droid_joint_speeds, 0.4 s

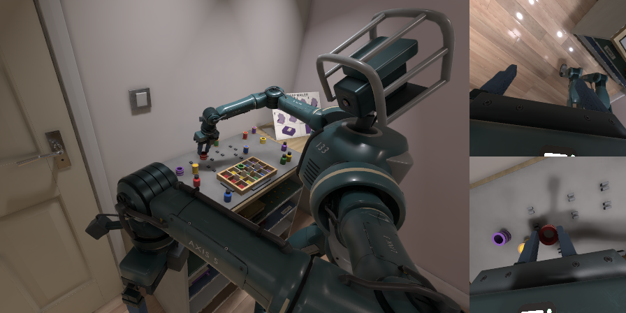R joints 100 35 -112 79 -95 71 -102, 595 -251 97, 24 -15 -96, -54 -84 0, 34. L joints -8 108 17 103 109 -93 17, 375 450 246, 0 0 -100, 0 -100 0, 110. Torso joints 357. Base. Camera 221 643 650, 20 -84 -51, -96 -28 8

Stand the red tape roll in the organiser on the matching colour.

[0.16, 0.17, -0.07, 1.02, -0.21, 0.18, 0.98, 1.00, 0.00, 0.00, 0.00, 0.00, 0.00, 0.00, 0.00, 0.00, -0.001, 0.000, 0.000, 0.000]
